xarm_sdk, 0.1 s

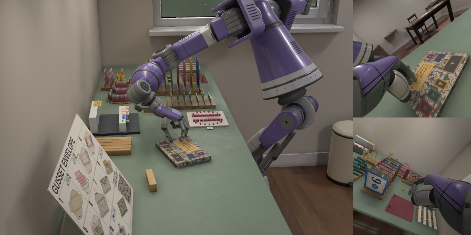R 394 -279 282, 2 14 -99, 81 58 10, 0, tips 33 78 94, 29 110 121, 5 40 64, -10 38 59. L 92 559 39, -16 -6 -98, 83 53 -17, 23, tips 15 -28 124, 24 -66 125, 6 -67 125, -10 -40 66. Base. Camera -805 1774 730, 55 -75 -37, -81 -59 -1
right.set_servo_cartesian([394.4, -278.7, 282.5, 174.1, -5.8, 126.3])
right.set_gripper_position(0)
right.move_thumb(33.0, 78.4, 94.2)
right.move_index(28.6, 109.9, 121.2)
right.move_middle(5.2, 39.7, 64.3)
right.move_ring(-9.7, 38.0, 59.0)
left.set_servo_cartesian([91.8, 558.8, 38.5, -170.1, -2.0, 122.2])
left.set_gripper_position(205)
left.move_thumb(15.1, -28.2, 124.4)
left.move_index(24.1, -66.0, 125.5)
left.move_middle(6.4, -66.6, 125.3)
left.move_ring(-9.9, -40.1, 65.9)
base.move(0.0, 0.0, 0.0)

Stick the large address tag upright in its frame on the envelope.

right.set_servo_cartesian([394.4, -278.9, 282.4, 174.1, -5.8, 126.3])
right.move_thumb(33.0, 78.4, 95.0)
right.move_index(28.6, 110.6, 121.0)
right.move_middle(5.2, 39.7, 64.2)
right.move_ring(-9.7, 38.0, 59.1)
left.set_servo_cartesian([88.2, 553.2, 38.1, -170.2, -2.0, 122.4])
left.set_gripper_position(203)
left.move_thumb(15.7, -28.0, 124.4)
left.move_index(24.1, -66.1, 125.5)
left.move_middle(6.3, -66.4, 125.2)
left.move_ring(-9.9, -40.1, 66.0)
base.move(0.1, 0.1, 0.0)
